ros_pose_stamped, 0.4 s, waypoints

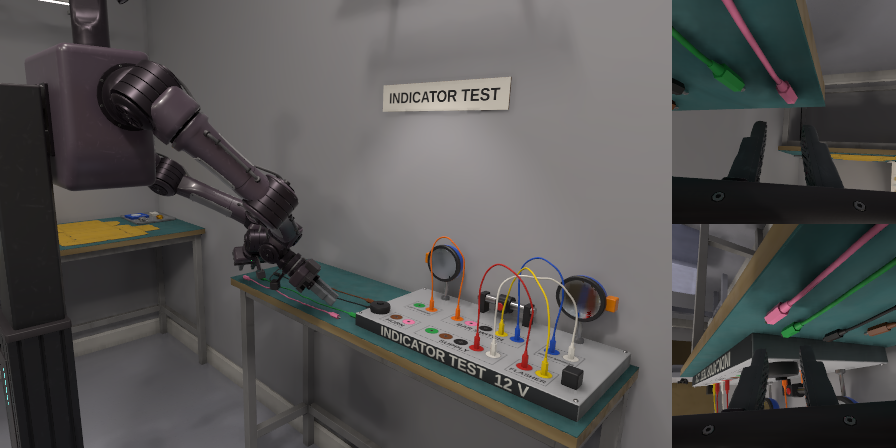R 547 -217 854, 45 -65 -62, 82 57 0, 27. L 545 201 849, 28 74 -62, -94 35 0, 29. Base. Camera -282 -1101 1316, 67 71 -21, 73 -69 1
right_pose: {position: {x: 0.5469, y: -0.2169, z: 0.8543}, orientation: {x: 0.418, y: 0.796, z: -0.203, w: 0.388}}
right_gripper: {position: 0.0266}
left_pose: {position: {x: 0.5445, y: 0.2011, z: 0.8491}, orientation: {x: -0.511, y: 0.739, z: 0.250, w: 0.360}}
left_gripper: {position: 0.0292}
base: {forward: 0.0000, left: 0.0000, turn_left: 0.000}

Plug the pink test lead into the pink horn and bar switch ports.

right_pose: {position: {x: 0.5466, y: -0.2172, z: 0.8545}, orientation: {x: 0.419, y: 0.796, z: -0.203, w: 0.388}}
left_pose: {position: {x: 0.5445, y: 0.1997, z: 0.8118}, orientation: {x: -0.511, y: 0.739, z: 0.249, w: 0.361}}
base: {forward: 0.0001, left: -0.0002, turn_left: 0.000}
